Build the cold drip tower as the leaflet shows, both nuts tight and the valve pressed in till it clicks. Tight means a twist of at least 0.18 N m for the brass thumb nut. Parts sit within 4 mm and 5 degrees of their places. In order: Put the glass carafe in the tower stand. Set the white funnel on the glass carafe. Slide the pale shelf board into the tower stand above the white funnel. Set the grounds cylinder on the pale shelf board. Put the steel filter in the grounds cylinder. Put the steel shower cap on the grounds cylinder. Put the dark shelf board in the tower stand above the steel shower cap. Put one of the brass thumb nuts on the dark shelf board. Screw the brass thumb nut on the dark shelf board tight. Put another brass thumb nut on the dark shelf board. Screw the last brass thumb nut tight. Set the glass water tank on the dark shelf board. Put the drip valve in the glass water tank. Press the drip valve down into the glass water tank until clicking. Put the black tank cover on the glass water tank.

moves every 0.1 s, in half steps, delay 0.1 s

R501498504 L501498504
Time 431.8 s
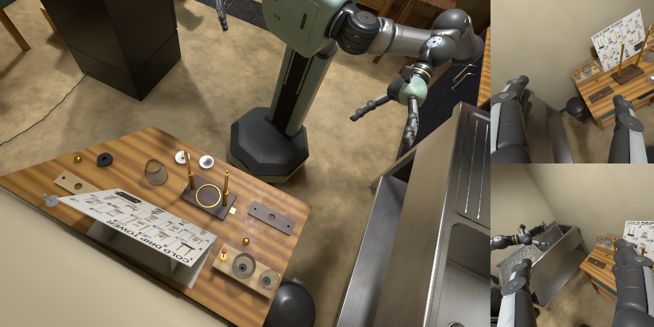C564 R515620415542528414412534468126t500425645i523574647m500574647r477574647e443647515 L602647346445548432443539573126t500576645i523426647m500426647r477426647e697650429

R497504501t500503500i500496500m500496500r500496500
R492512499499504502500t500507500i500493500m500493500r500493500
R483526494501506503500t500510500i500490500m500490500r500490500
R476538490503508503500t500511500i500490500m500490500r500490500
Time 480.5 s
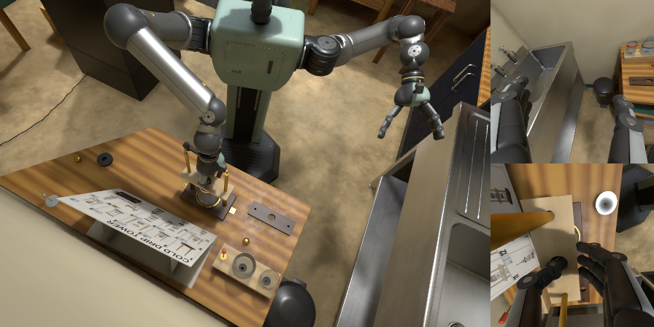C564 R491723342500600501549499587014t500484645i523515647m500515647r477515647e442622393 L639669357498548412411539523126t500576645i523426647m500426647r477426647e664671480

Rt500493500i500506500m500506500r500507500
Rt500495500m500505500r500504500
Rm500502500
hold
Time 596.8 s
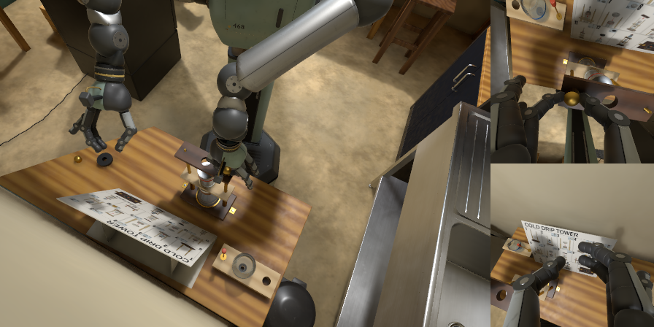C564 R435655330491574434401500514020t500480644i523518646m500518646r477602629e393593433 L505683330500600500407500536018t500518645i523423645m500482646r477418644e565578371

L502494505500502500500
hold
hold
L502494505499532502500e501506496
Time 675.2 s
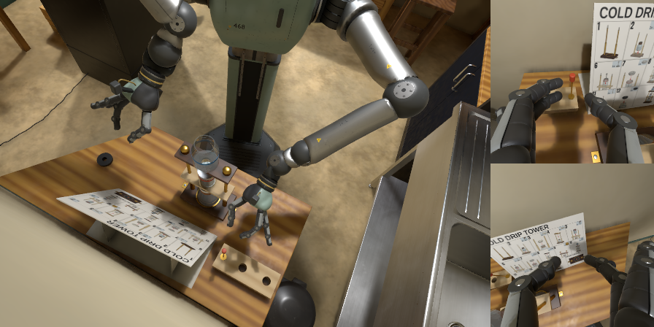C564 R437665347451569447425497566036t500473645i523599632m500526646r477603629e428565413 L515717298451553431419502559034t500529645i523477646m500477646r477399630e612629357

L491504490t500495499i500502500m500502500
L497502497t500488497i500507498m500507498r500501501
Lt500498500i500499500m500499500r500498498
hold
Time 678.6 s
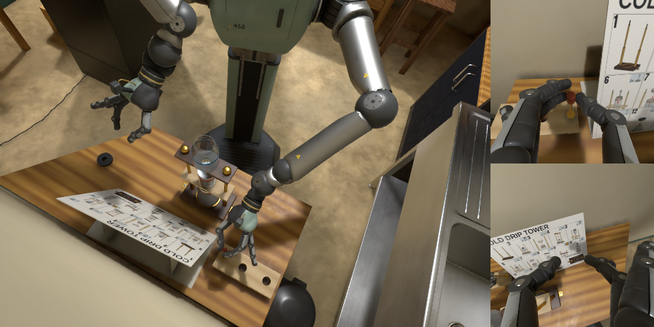C564 R437665347451569447425497566036t500473645i523599632m500526646r477603629e428565413 L505724284453553429417502556010t500512644i523491645m500485646r477403634e597637354

L498434506500502500500r500503502
L499422510m500513495r500502502
L495406520499504502500m500514495r500502501
L494400530500504500500t500492497r500502501
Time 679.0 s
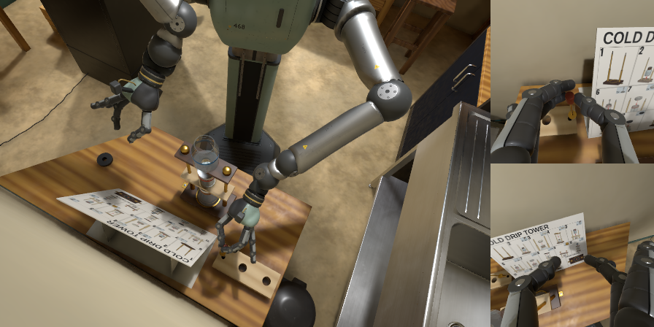C564 R437665347451569447425497566036t500473645i523599632m500526646r477603629e428565413 L505710285453553430418502557009t500511643i523495643m500484647r477409639e602628355

L492394535500504500500
L491392539500504500500
L490394541500506500500e513436513
L488396540
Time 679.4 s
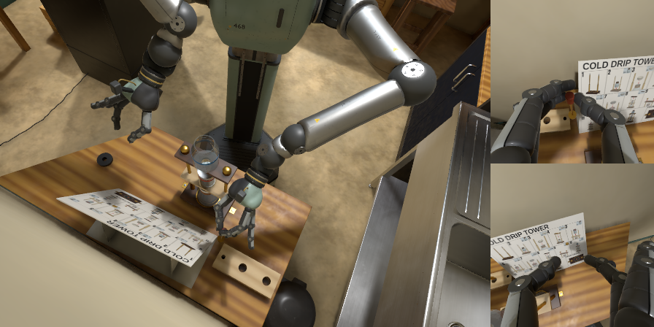C564 R437665347451569447425497566036t500473645i523599632m500526646r477603629e428565413 L503688292450553431420502560009t500511644i523496643m500484647r477416643e608615357

L488394542500504500500
L489394543500504500500
L489392543500504500500m500515494
L489394543500504500500e500438523
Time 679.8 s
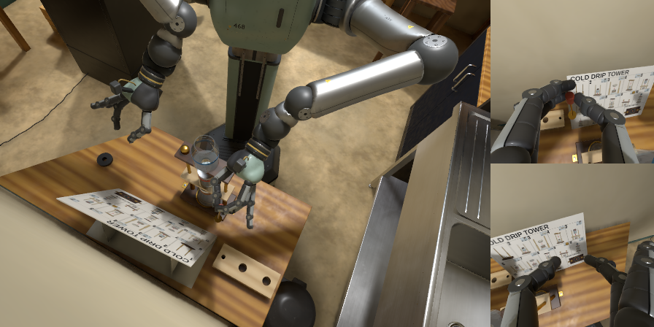C564 R437665347451569447425497566036t500473645i523599632m500526646r477603629e428565413 L501665301448552433422502562009t500511644i523496643m500484647r477416643e610601361

L489394545500506500500e499436527
L488396547
L487402550503504499500
L485402556502506501500
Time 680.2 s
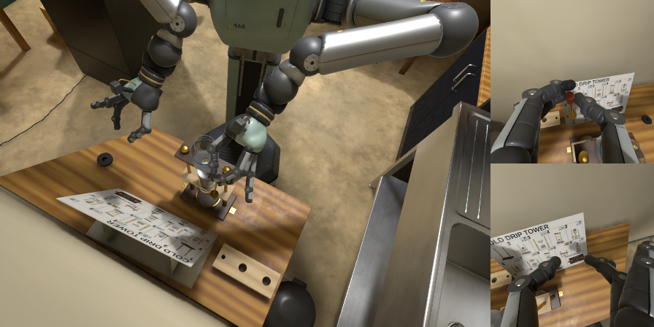C564 R437665347451569447425497566036t500473645i523599632m500526646r477603629e428565413 L499643310446552434424503565009t500511644i523496643m500484647r477416643e611588367

L483412566500506500500
L483428574500504500500
L480448578500504500500
L481472574500504500500e482466521
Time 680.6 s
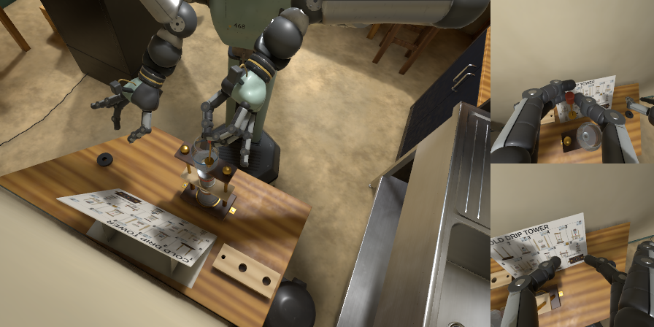C564 R437665347451569447425497566036t500473645i523599632m500526646r477603629e428565413 L495624324443553437427502568009t500511644i523496643m500484647r477416643e610577373

L482490564
L487500549500502500500
L493504533
L497504520500502500500
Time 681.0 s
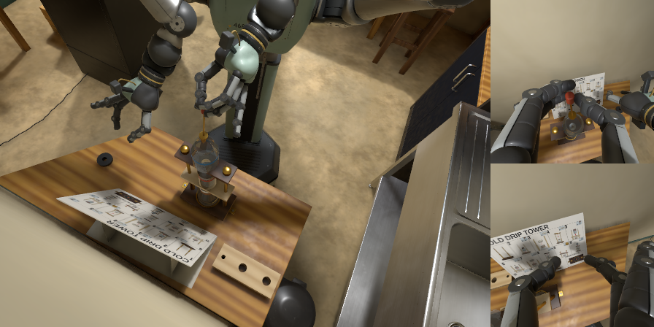C564 R437665347451569447425497566036t500473645i523599632m500526646r477603629e428565413 L491621337442553438428502569009t500511644i523496643m500484647r477416643e606571377

L501502511
hold
Lt500493497m500516493
hold
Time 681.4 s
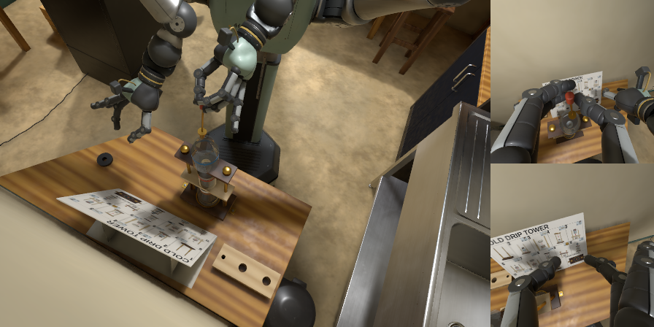C564 R437665347451569447425497566036t500473645i523599632m500526646r477603629e428565413 L491622340442553438428502570009t500511644i523496643m500484647r477416643e605570377

L501498503
hold
hold
L501498504497500497500
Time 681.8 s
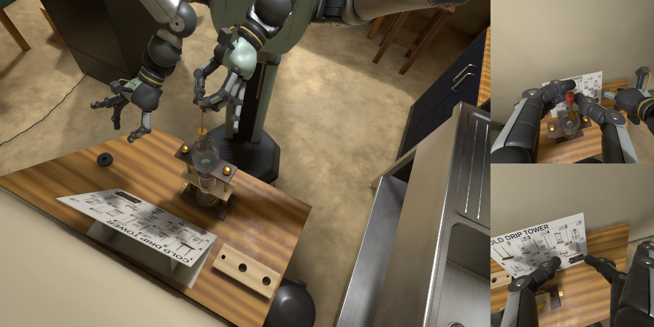C564 R437665347451569447425497566036t500473645i523599632m500526646r477603629e428565413 L491622340442553439429502570009t500511644i523496643m500485647r477416643e605570377

L500500506496500494500
L497508508494500494500
L497520508494500494500
L500540506
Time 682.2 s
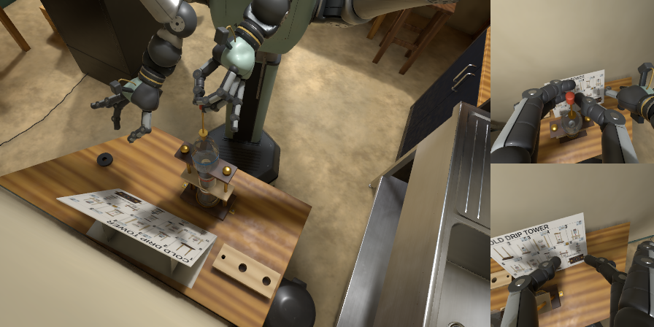C564 R437665347451569447425497566036t500473645i523599632m500526646r477603629e428565413 L490624340444553437429508570009t500511644i523496643m500485647r477416643e603569378

L501558503499500497500
L502560501
L501558503e485520482
L501548503
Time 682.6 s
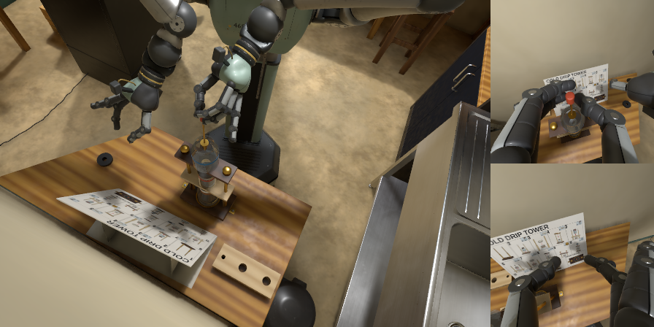C564 R437665347451569447425497566036t500473645i523599632m500526646r477603629e428565413 L490636340445553436429509570009t500511644i523496643m500485647r477416643e599572374

L501540504
L502532505
L503524503
L502514501
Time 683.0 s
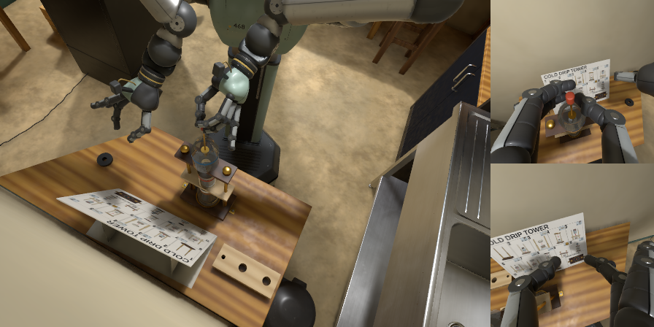C564 R437665347451569447425497566036t500473645i523599632m500526646r477603629e428565413 L490644341445553436429509570009t500511644i523496643m500485647r477416643e597576371

L501510503
L501504503
hold
Lt500493498m500516493
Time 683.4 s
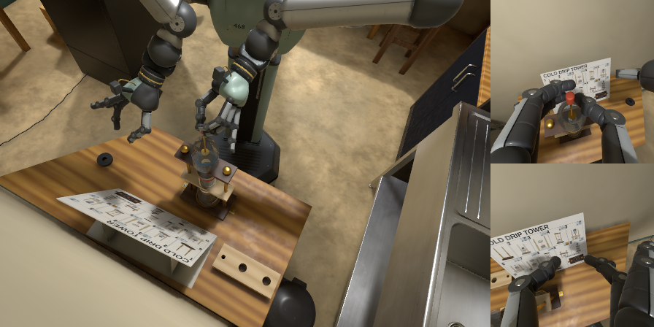C564 R437665347451569447425497566036t500473645i523599632m500526646r477603629e428565413 L490647341445553436429509570009t500511644i523496643m500485647r477416643e596577370

hold
hold
L503504503
L503512503502500501500
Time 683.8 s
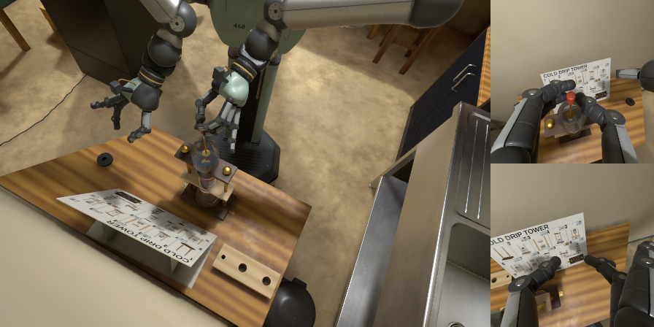C564 R437665347451569447425497566036t500473645i523599632m500526646r477603629e428565413 L490647341444553436429509570009t500512645i523496643m500486646r477416643e596577370

L501516503
L502516501
L503518503
L503518503
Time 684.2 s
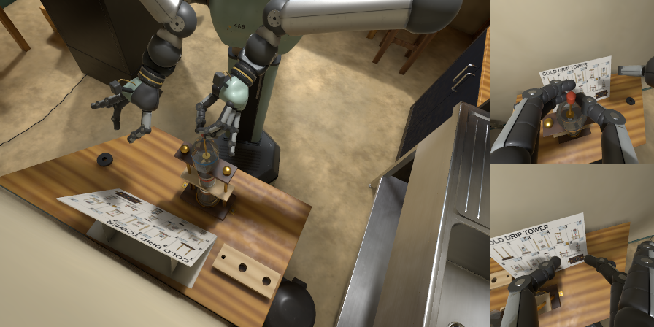C564 R437665347451569447425497566036t500473645i523599632m500526646r477603629e428565413 L490650340444554437429508570009t500513645i523496643m500486646r477416643e596579369

L503520503
L502514501
L502506501t500491496i500502500m500503500
hold
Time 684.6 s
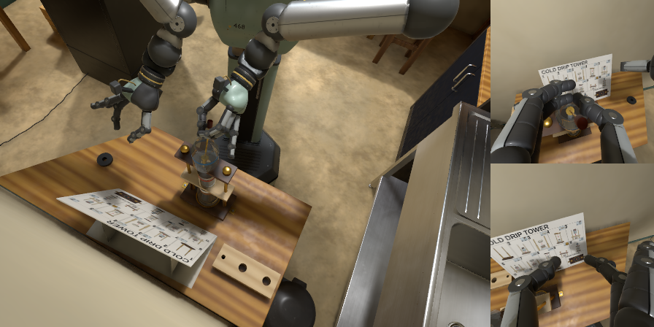C564 R437665347451569447425497566036t500473645i523599632m500526646r477603629e428565413 L490653340444554437429509570000t500508643i523496643m500495642r477416643e595581367

Lt500504502i500494504m500495504r500481486
Lm500497503
Lr500483487
Lr500493494
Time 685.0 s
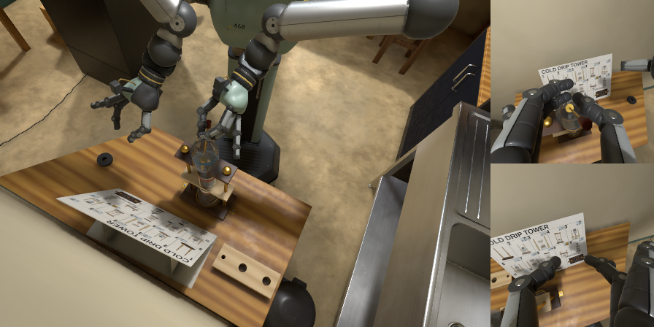C564 R437665347451569447425497566036t500473645i523599632m500526646r477603629e428565413 L490653341444554437429509570002t500510645i523492646m500490646r477402633e595581367

Lt500501500
L501498503
Lt500502500i500498500m500498500
Lt500506500i500494500m500494500
L501498503498502499500t500509500i500491500m500491500
Lt500510500i500490500m500491500
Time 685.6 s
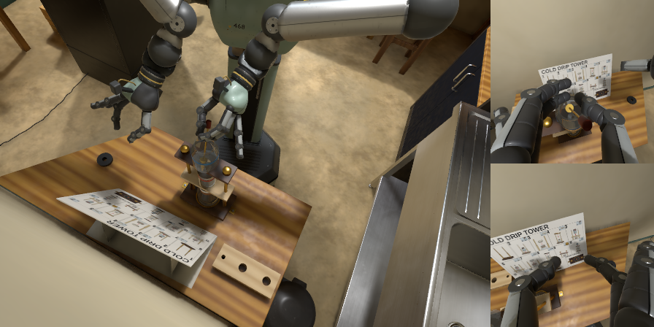C564 R437665347451569447425497566036t500473645i523599632m500526646r477603629e428565413 L490653340444554437429509570007t500513645i523489647m500488647r477397629e595581367

L503500503500500500500t500507500i500493500m500493500
L503498503502498501500
L501498503
hold
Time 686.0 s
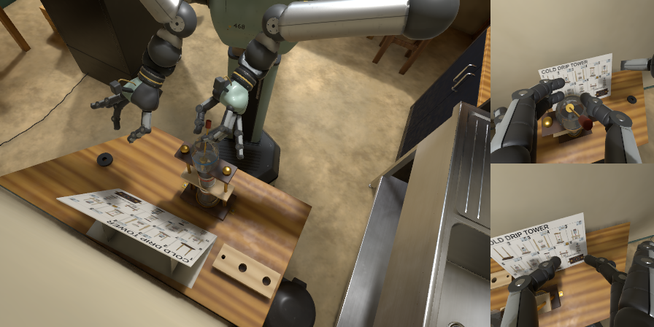C564 R437665347451569447425497566036t500473645i523599632m500526646r477603629e428565413 L490653340444554437429509570025t500522645i523479647m500480647r477397629e595581367

hold
hold
L501498503498502499500
hold
L503498503500500500500
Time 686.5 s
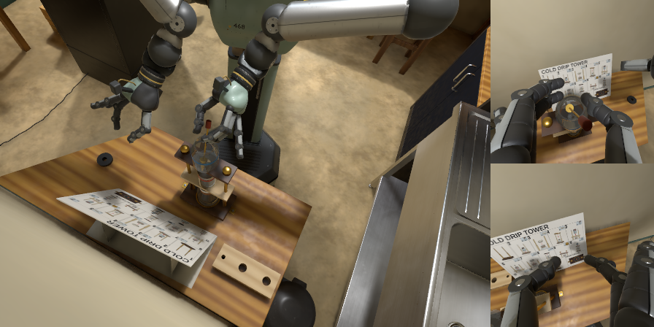C564 R437665347451569447425497566036t500473645i523599632m500526646r477603629e428565413 L490653340444554437429509570026t500522645i523479647m500479647r477397629e595581367

hold
L501498503
L501498503499498502500
hold
L501500503500500500500
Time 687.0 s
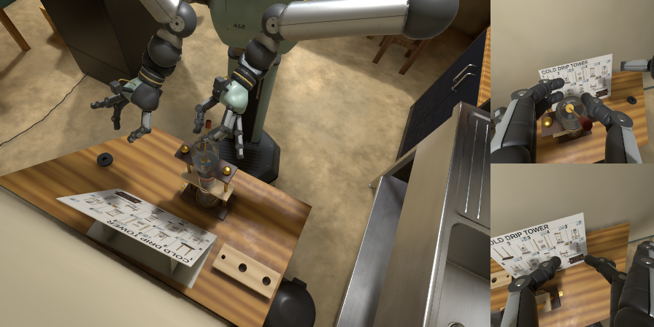C564 R437665347451569447425497566036t500473645i523599632m500526646r477603629e428565413 L490653340444553436429509570026t500522645i523479647m500479647r477397629e595581367

hold
hold
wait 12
L501488503
L502480505
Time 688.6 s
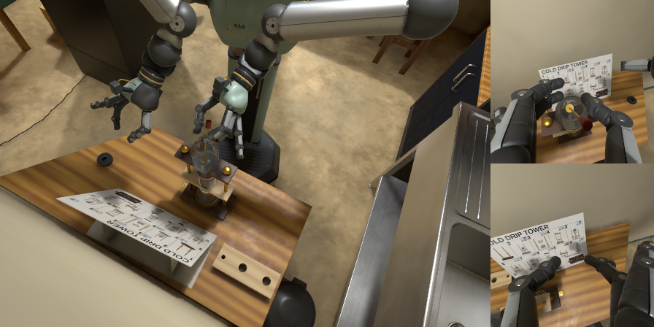C564 R437665347451569447425497566036t500473645i523599632m500526646r477603629e428565413 L490653340444554437429509570026t500522645i523479647m500479647r477397629e595581367

L501476509
L499478515
L496486524
L495496528
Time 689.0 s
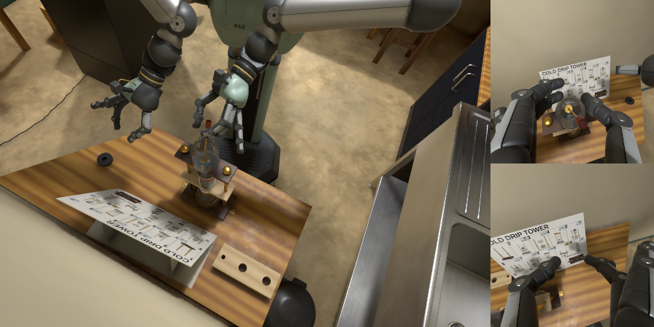C564 R437665347451569447425497566036t500473645i523599632m500526646r477603629e428565413 L490649342444554437429509570026t500522645i523479647m500479647r477397629e595578369

L495510521
L495520513
L498524506
L500522500
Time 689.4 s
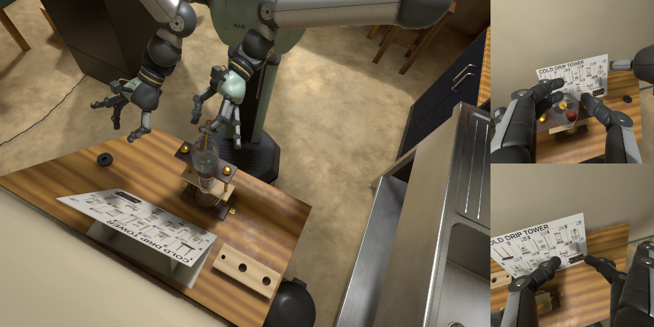C564 R437665347451569447425497566036t500473645i523599632m500526646r477603629e428565413 L488652346444554437429509570026t500522645i523479647m500479647r477397629e591577369

L500518500
L499514502
L499508502
L499504502
